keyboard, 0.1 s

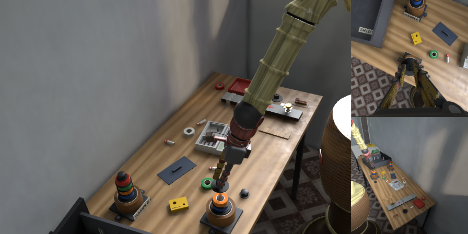R 48 883 790, -30 95 3, 10 0 100, 22. Base. Camera 1082, -7 61 79, 99 11 0

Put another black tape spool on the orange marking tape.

> a1 f3 x9
